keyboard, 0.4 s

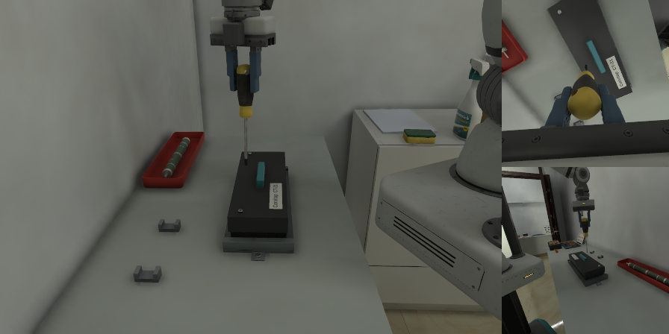R -16 155 697, 0 100 0, 90 0 -43, 33. Base. Camera 422, -1 43 90, 100 2 0

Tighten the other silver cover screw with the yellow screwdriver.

> d7 f1 w79 i1 q48 j1 x10
